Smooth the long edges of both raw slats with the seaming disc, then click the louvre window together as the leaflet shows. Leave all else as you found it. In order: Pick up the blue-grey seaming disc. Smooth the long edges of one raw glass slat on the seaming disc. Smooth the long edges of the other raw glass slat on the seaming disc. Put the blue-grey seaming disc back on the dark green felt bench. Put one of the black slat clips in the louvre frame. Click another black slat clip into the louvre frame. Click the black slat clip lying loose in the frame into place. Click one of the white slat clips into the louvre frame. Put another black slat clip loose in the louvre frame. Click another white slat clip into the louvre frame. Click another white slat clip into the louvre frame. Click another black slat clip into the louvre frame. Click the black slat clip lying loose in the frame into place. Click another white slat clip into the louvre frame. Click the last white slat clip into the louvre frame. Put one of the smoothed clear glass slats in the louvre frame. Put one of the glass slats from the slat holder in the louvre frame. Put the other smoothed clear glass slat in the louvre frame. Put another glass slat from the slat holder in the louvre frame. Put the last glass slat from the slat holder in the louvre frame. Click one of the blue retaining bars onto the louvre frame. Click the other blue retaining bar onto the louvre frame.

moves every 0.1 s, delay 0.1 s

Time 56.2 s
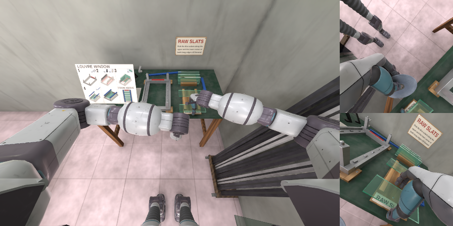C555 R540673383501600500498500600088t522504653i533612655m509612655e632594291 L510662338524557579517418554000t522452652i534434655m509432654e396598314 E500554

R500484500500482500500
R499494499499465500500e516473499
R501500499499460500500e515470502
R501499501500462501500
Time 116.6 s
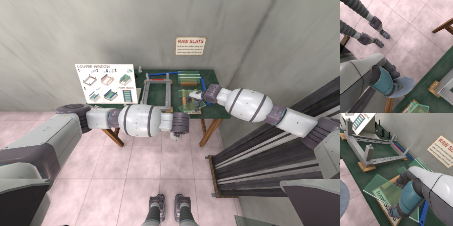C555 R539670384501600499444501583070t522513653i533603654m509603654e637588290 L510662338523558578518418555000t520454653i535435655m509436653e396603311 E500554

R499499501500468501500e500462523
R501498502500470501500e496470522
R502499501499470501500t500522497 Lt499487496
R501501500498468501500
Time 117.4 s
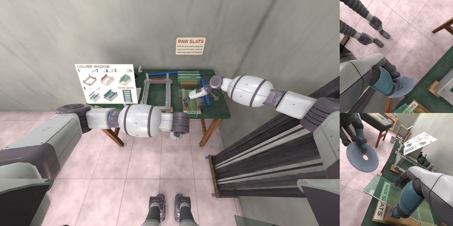C555 R539669384500600501400500504070t521513653i533603654m509603654e628582303 L510662338523558578518419555000t520454653i535435655m509436653e396603311 E500554

R499499500499448499500e456501537
R498500499498445499500
R498499500499444499500e448495539
R498499500499444499500
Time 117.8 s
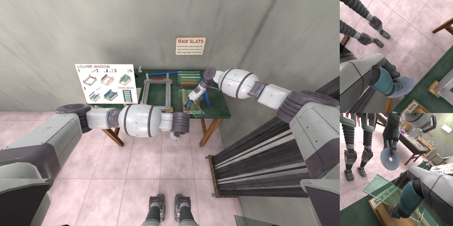C555 R539670385499600501423500437070t521513653i533603654m509603654e610582317 L510662338523558578518418555000t520454653i535435655m509436653e396603311 E500554

R499499500499444498500e451490532
R499499500499444497500
R499502499499456497500
R499507496500476498500
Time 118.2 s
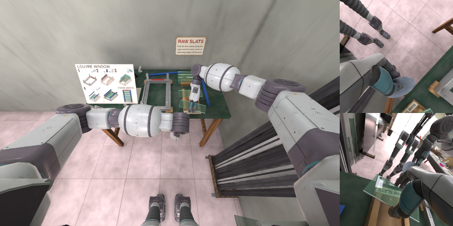C555 R539670384499600500489500401070t521513653i533603654m509603654e594579326 L510662338523558578518419555000t520454653i535435655m509436653e397603311 E500554

R501511495
R502511497500498499500
R501507499t500511499i500494500m500494499
Rt499500500i500499500m500499500 Lt500487496
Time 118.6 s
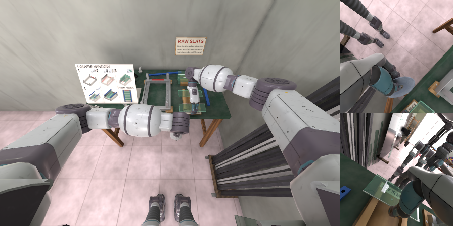C555 R539674383500600500502500400070t521513653i533603654m509603654e592581327 L510662338523558578518419555000t520454653i535435655m509436653e396603311 E500554

R499501500t500499500i500501500m500501500
hold
Ri500502500m500501500
Rt501500500m500501500
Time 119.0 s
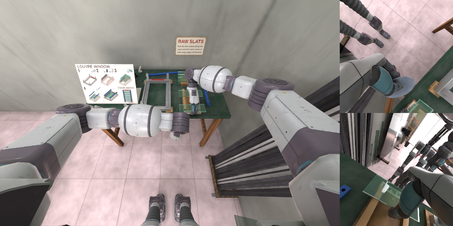C555 R540674383500600500502500400074t521511653i534605654m509605655e592581327 L510662338524558578518419555000t521454653i535435655m509435653e396603311 E500554

Rt500496500i500505500m500505500
Rt500491500i500507500m500508500
Ri500505500m500506500
Rt501497500
hold
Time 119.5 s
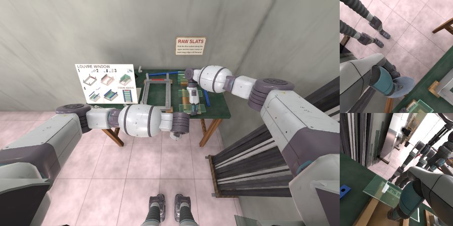C555 R540674383500600500502500400088t521504653i534611654m509612655e592581327 L510662338523558578518419555000t521454653i535435655m509435653e396603311 E500554

hold
R500494500t500501500e503494502
R500484500e506489502
R500480500500511500500e512491498
R500488500500531500500e521501490
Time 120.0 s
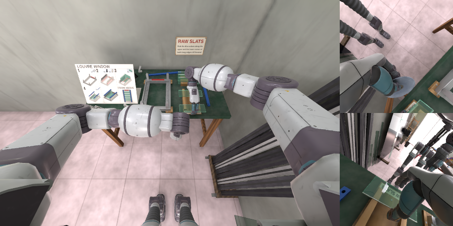C555 R539669383500600500498500400087t521504653i534611654m509612655e595578327 L510662338524558578518418555000t521454653i535435655m509435653e397603311 E500554

R501498499500546500500e530508482
R502502499500551501500
R502499501500552502500e542507472
R501500500500552502500
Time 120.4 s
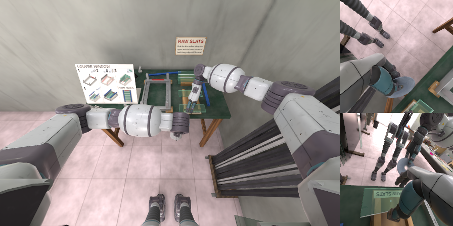C555 R539669383502600500436501423087t521504653i534611654m509612655e608581319 L510662338524558578518419555000t521454653i535435655m509435653e396603311 E500554

R500501499500552502500
R500500499501552502500e547501463
R501500503497541501500
R502500508491522502500
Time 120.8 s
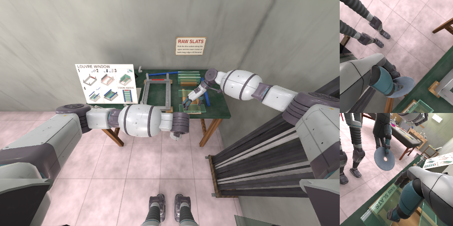C555 R540669384502600498402501481087t521504653i534611654m509612655e624581308 L510662338524558578518419555000t521454653i535435655m509435653e396603311 E500554

R500502513486507502500
R499504514485501502500
R498507511488500501500
R500513504
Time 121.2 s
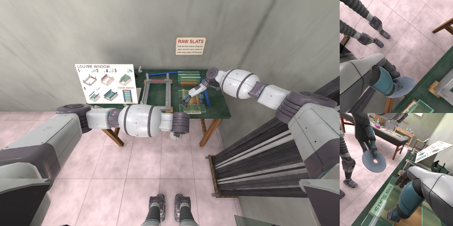C555 R540670387499598479401496488087t521504653i534611654m509612655e615584313 L510662338523558578518419555000t521454653i535435655m509435653e397603310 E500554

R501517500
R502523498e493508501
R502526498m499499500e494510501 Lt501487496i498505498m499505498
R503527498t498502501e497511499
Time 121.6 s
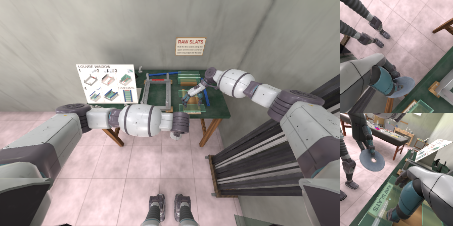C554 R539671391500598479401497488089t523502653i534611654m510612653e612585317 L510663340524558578518418555000t521454653i535435655m509435653e397603313 E500554

Rt497503501m498500502
hold
Rt496505501m498501503
R505526498t495505501m497501504 L510500512500499498500
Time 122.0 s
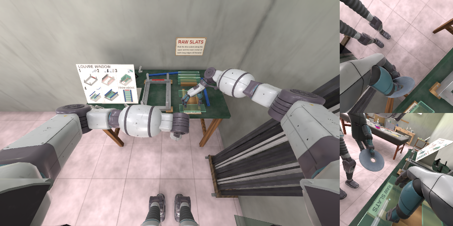C554 R539671390501598480401498487089t524502653i534611654m510611652e612585317 L510663339524558578518419555000t521454653i534434655m509435653e397604312 E500554

Rt495505501m497501504 L526503523500497495500
Rt494506500m497502504 L538505531499495492500
L541505533499494492500
Rt494507500m497503504 L531509528499495493500t501485495i498507497m499506497
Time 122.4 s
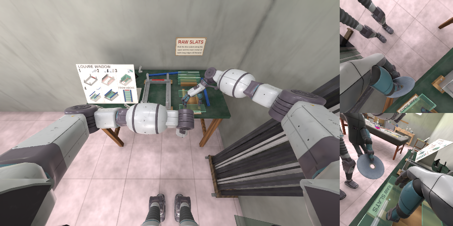C554 R539671390500598480401497488089t523503653i534611654m510611654e613585316 L522665348524557579507418557000t521454653i534434655m509435653e406607314 E500554

Rm496502503 L517515522t502483494i498508497m499507496
Rt493506500 L505516515t502481493i498509497m499508496
Rm496501503
Rt493506500 L500502505t501484494i498508497m500507497
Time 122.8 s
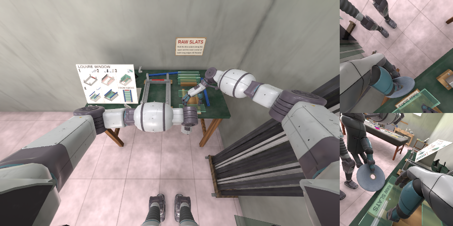C554 R539671390499598480401497488088t523503653i534611654m509612654e613585316 L527670353524556579503418557000t521453653i534435655m508435653e410609314 E500554

Lt501487496i498506498m500505498
Rt493507500
Rt492507500
hold
L501501507
Rt492507500m496501502 L501501509
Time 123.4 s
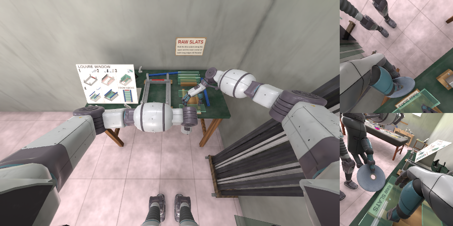C554 R539671390499598480401496488088t522503653i534611654m509612655e613585316 L527670353524556579503418557000t520454653i534435655m508435653e409609314 E500554

L501500509
Rt492508500 L501501507
hold
Rt491508500
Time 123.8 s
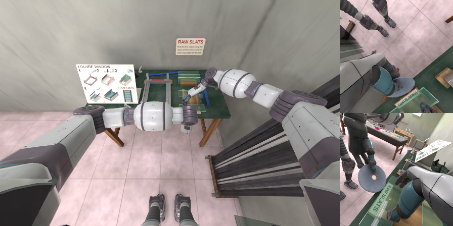C554 R539671390499598480401496488088t522504653i534611654m509612655e613585316 L527669354524556579503418557000t520454653i534435655m508435653e409608315 E500554

hold
L501502506t500490497i499505498m500503499
L501502510t500492497i499504498m501502499
L501502514t500494498
Rm497500501 L502504516i499503499m500502499
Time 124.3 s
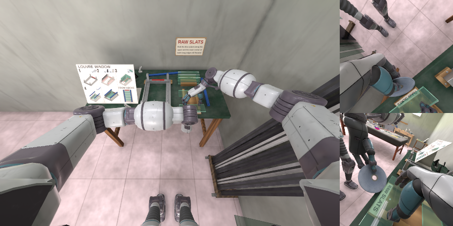C554 R539671390499598480401496488088t521504653i534611654m508612655e613585316 L527669355524556579503418557000t520454653i534435654m509434653e410608315 E500554

Rt491509500 L505505516
R502527499497499500500 L512505512i500502499
R502527499m498500502 L518503509
L521503506t501494499m500504499
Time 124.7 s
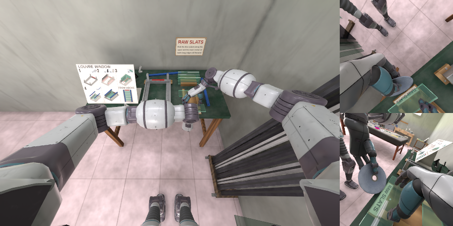C554 R540671390500598479401497488088t521504653i534611654m508613654e613585316 L531670358524556579503418557001t519455653i534435654m509433654e414608316 E500554

L518503505t502494499
Rm498499502 L511503505i499502500
hold
hold
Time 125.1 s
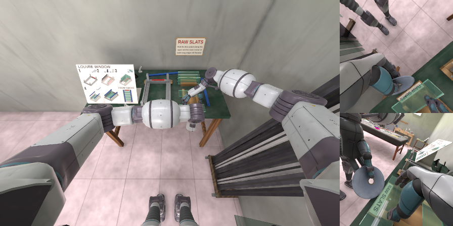C554 R539671390500598479401497488088t521504653i534611654m508613654e613585316 L535669358524556579503418557001t519456653i534434655m509433654e418609317 E500554

Rm499499502 Lt502494498
L501502503t503489497i499506498m499506497
Rm499498502 L501497494497500500500t503481494i498510496m499510495
Rt491509500 L501492483494501501500t504477492i497512495m499511494
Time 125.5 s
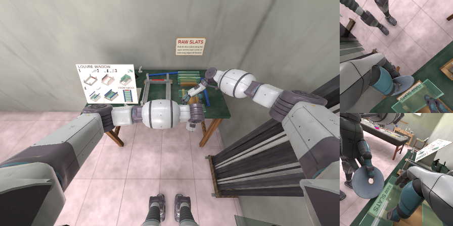C554 R539671390500598479401497488088t522504653i534611654m509613654e613585316 L535669356524557579503418558000t520454653i535434655m509434654e418609317 E500554

L501488477492501502500m499512494
Rt491510500 L500489477492501502500
Rm498498503 L501494487494501501500
L501500497
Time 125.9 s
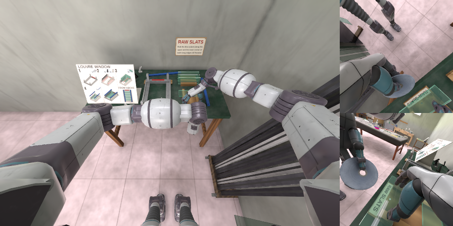C554 R539671390500598479401497488088t522504653i534611654m509613654e613585316 L535664347524564573506424565000t520454653i535435655m510434654e418608318 E500554

hold
Rm498497502
Rt490510500
hold
L501503503
Rm497497502 L501504502
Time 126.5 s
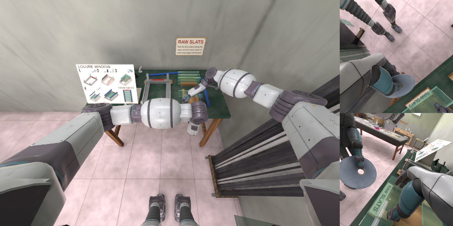C554 R539670390499598479401497488088t522504654i534611654m509612655e613585316 L535664346524565572506425565000t520454653i535435655m510434654e418608318 E500554

hold
hold
Lt504478492m498513493
hold
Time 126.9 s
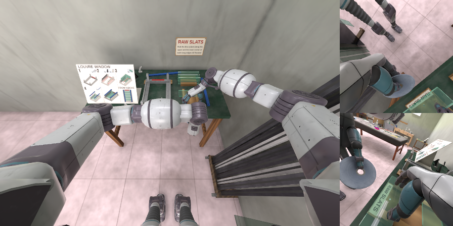C554 R539670390499598479401497488088t522504654i534611654m509612655e613585316 L535664346524565572506425565000t520454653i535435655m510434654e418608318 E500554

L500505504502499500500t505472489i496514494m497515491
Rm498497501 L499510504509496501500t505471488i496515494m497516491
Rt490511499 L498516503515494501500
L498517503517494501500t505471488m503513493
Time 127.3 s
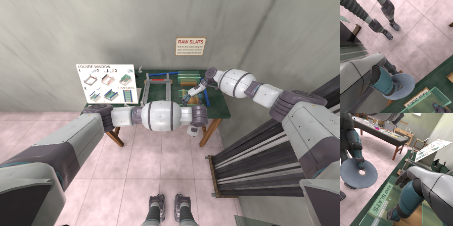C554 R539671390499598479401497488088t522504653i534611654m509612654e613585316 L534667347520556580504418557000t521453653i536434655m503437653e419610317 E500554

Rm498496502 L498517503518494501500m504511494
L498517503518494501500
L498518503518493501500t502471488i494516493m500513493
L497518503518493502500
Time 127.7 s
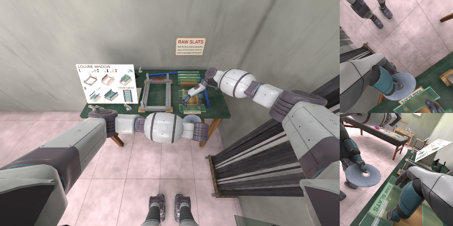C554 R539671390499598479401497488088t522504653i534611654m509613654e613585316 L533671347513537592502407537000t522453653i536434655m508436653e421614314 E500554

L498518504518493501500
L498517504518494501500
Rm498495502 L497518504518494501500
L498518504519494501500
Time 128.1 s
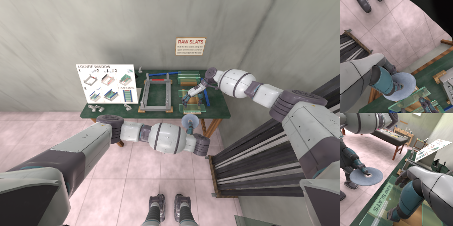C554 R539671390499598479401497488088t522504653i534611654m509613654e613585316 L531677348503509600501400509000t522453653i535434655m509436653e428622309 E500554

L498519504518493501500
L498518505518493501500
Rt490512500m498495502 L498516507516494501500
L498511512513496501500
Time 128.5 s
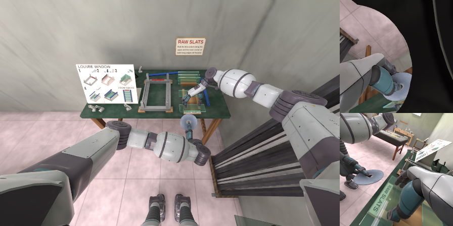C554 R539671390499598479401497488088t522504653i534611654m509613654e613585316 L530681349493484598503401484000t522453653i535434655m509436653e435628304 E500554

L499505519508497501500e510499502
Rm498494502 L500500525t501473489e505493507
Rt489512499 L500498525498500499500t500479492i496513495m499509495e498491509
L500503520491501497500t500480493i496512495
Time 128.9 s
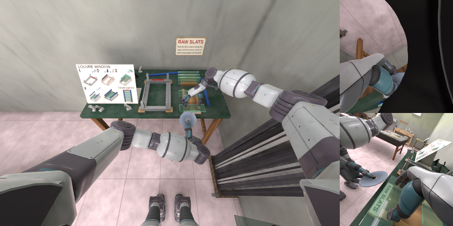C554 R539671390499598479401497488087t521504653i534611654m509612655e613585316 L529681357491477597504403477000t522454653i535434655m509436653e438626306 E500554

L500508513486502496500
Rt491511500 L501510510484503495500
L500510511483503495500t500478492i497513495
L500510511483503494500t501475490i497514494m499512493
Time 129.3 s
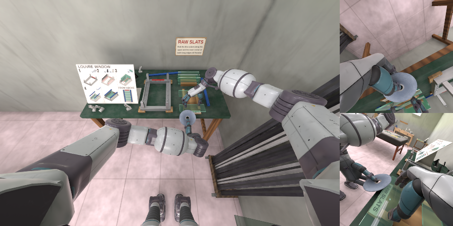C554 R539671390499598480401497488086t519505653i534611654m509612655e613585316 L529684361493497600497400497000t521454653i534435655m509435654e432624308 E500554

Rt493510500 L494509511485502495500t502471488i496514494m498514492
L477509510t503468487
Rt495509500m499495501 L461508509t504466487i497512495m499511494
Rt496509500 L452508508t508464486i497514494
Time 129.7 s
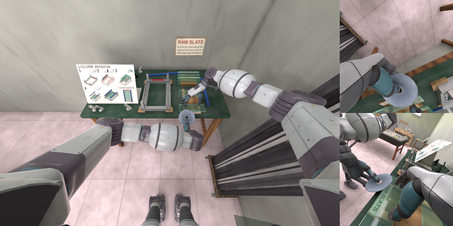C554 R539671390499598480401497488086t518506653i534611654m508612655e612585317 L522685362496507600492401507001t514458653i533437654m507437653e421622308 E500554

Rt496508500 L465507507
Rt496508500 L503507507t515464487
Rt497508500 L540507507e540505508
L559507508
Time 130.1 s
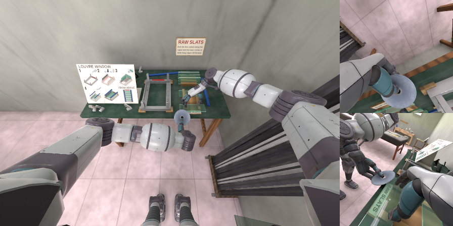C554 R540671390500598480401497488087t518504653i534611654m509611654e614585317 L519685362497507600491401506001t516459654i533437654m511438653e416621307 E500554

Rt498509501 L563506509495499501500
Rt498509501 L562507508t501461485m497507496
Rt499509501m499497502 L545507507t497461485i497513495
L502507506t495461484m498506496
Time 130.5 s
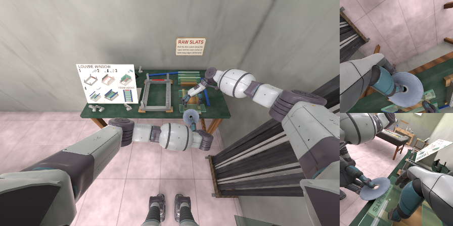C554 R539671390500598480401497487086t519505653i534611654m509611654e613585317 L544685363494506600491401506002t528461655i533437654m508440652e443624309 E500554

L462507505
Rt499507500 L441508505t499461485i496514494m500508495e441490503
Rt499506500 L436508506e440488501
Rt500506500 L436507506t514463486m499511494e440487498
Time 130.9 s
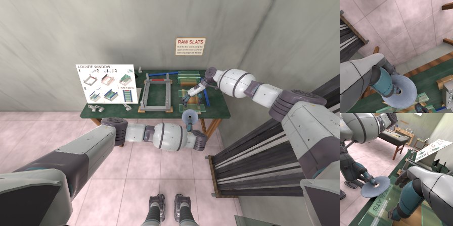C554 R539671390500598480401497487086t520506653i534611654m510612655e613585317 L526685362496507600491401507001t512459653i532438654m510438652e424622308 E500554

L453507506t518463486
Rt500506501 L497507507
Rt500505501 L537508507t519463486m496512493
Rm498497502 L558507507
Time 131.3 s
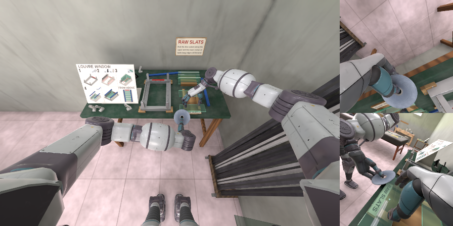C554 R540670390500598480401497487087t520504653i534611654m509610654e613585317 L522685362497507600491401507002t521461654i532438654m509440652e421621308 E500554

Rt501507501 L562507507
Rm498499502 L562507507t503460484m501507495e561504503
L545508506t497460485m501506496
L503507505t493460485m501507496
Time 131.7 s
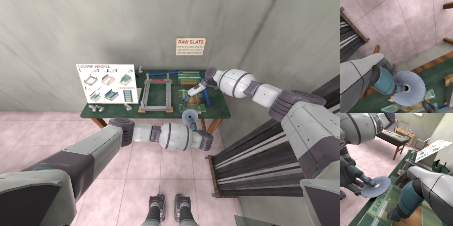C554 R539671390500598480401497487086t520505653i534611654m509611655e612585317 L543685363494506600492401506002t533462655i531438654m508441651e443624309 E500554

L462508505
Rt501505500m498499501 L440508505
Rt502504500 L436508506
L436508506e439487498
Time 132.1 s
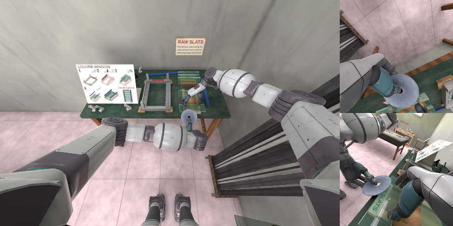C554 R539671390500598480401497487086t520505653i534611654m509612654e613585317 L526685362496507600492401507001t514460654i532438653m510439652e425622308 E500554

Rt502504501 L454507506t513462486m498510494
L497507507
L537508507t516463486
Rt502504501m497499502 L558507507
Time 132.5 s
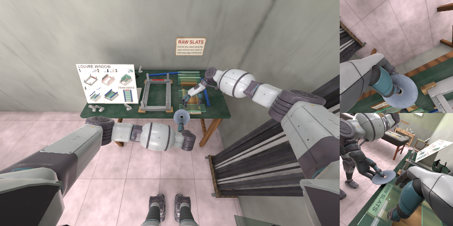C554 R540671390500598480401497487087t521504653i534611654m509610654e613585317 L522685362497507600491401507002t521461654i532438654m510440652e421621308 E500554

Rm497501502 L562507507
Rt503505501 L563507507t501460484m497507495
L554508506t496460485e552501502
Rm498501502 L533508505t494460485
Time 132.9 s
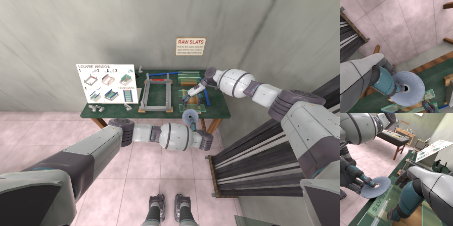C554 R539671390500598480401497486086t521504653i534611654m509610654e612585317 L542685363494506600491401506002t531462655i531438653m508441651e439624308 E500554

hold
Lt493460485m501507496
Rm498501501 Lt495460484
Rt504504500 L493508506
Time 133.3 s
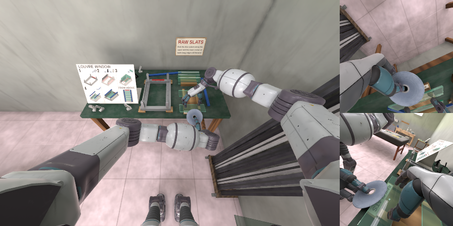C554 R539671390500598480401497486086t521505654i534611654m509611654e613585317 L547685363494507600491401506002t531462655i531438653m509441651e447624309 E500554

Rm498502502 L472508505
Rt504503500 L450508505
Rm498501502 L438508506
Rt504501501 L435508506
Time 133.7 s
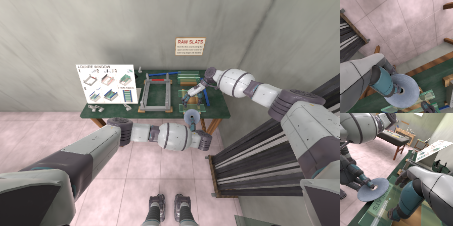C554 R539671390500598480401497486085t521506653i534611654m509613654e612585317 L534685362495507600492401507001t516460654i532438653m509439652e436624309 E500554

Rm498500502 L436508505e440488498
Rt504501501 L454507506
L497507507
Rt504501501 L537507507
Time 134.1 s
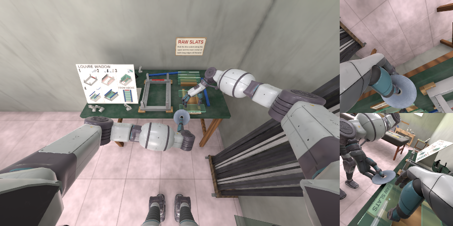C554 R539670390500598480401497486086t521505653i534611654m509611654e613585317 L516685361498507600491401507001t512459653i532438653m510438652e415620307 E500554

L558507507
Rm498503502 L562507507t505462485
Rm498504502 L562508507
L543508506t500461485m498506497
